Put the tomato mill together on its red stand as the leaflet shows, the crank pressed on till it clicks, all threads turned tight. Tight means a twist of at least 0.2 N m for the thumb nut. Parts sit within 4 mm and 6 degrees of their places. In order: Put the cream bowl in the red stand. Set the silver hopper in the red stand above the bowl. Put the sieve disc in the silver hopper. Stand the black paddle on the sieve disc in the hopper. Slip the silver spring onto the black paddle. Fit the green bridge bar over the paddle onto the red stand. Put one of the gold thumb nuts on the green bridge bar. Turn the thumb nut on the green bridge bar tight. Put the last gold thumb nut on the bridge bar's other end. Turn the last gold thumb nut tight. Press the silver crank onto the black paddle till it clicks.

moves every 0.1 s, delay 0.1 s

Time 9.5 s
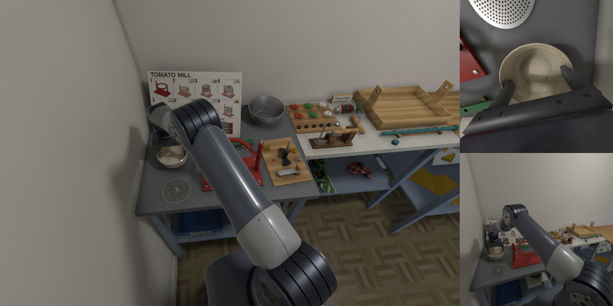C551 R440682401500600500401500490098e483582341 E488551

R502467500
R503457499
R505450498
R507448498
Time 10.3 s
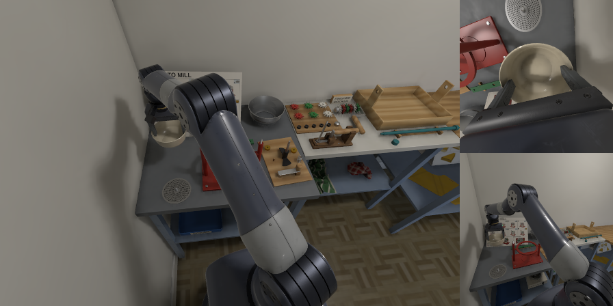C551 R447643399500600501401500490098e492560332 E488551

R531458491
R537464489
R543473488
R548481487
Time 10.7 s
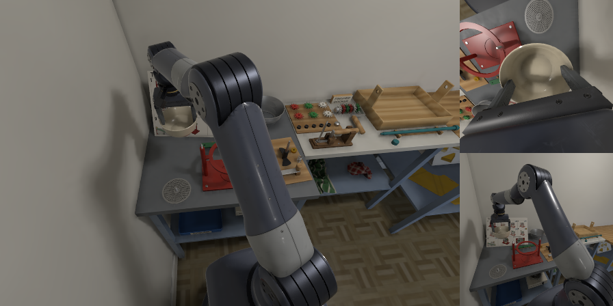C551 R462628395500600501401500490098e502547324 E488551

R551490486
R551496485
R550502485
R551507486
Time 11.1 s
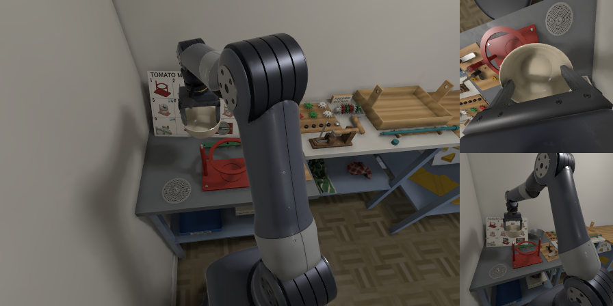C551 R484626388500600501401500490098e514538315 E488551

R548514487
R544522488
R531529491
R519533494
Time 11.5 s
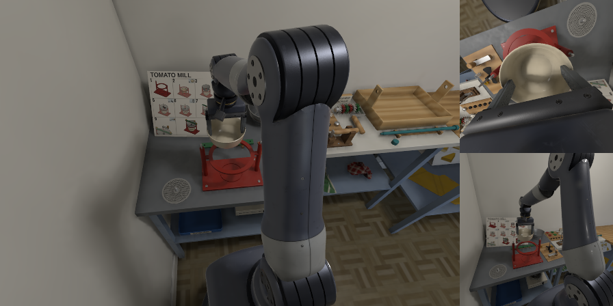C551 R502636384500600501401500490098e520536313 E488551

R509528497
R503519498
R501509499
hold
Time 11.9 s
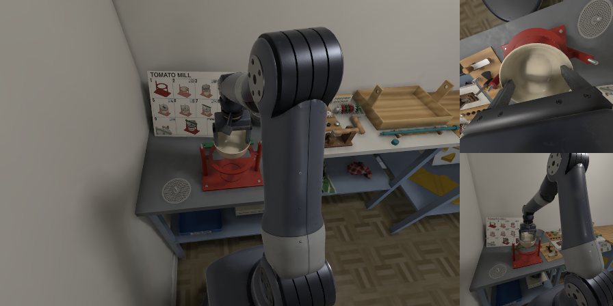C551 R504645383500600500401500489098e520538317 E488551

hold
hold
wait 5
R500506499
R500515499
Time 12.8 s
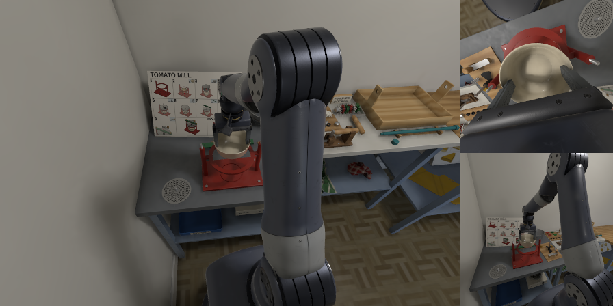C551 R504646383500600500401500489098e520538317 E488551

R500527498
R501535498
R501541498
R500541499
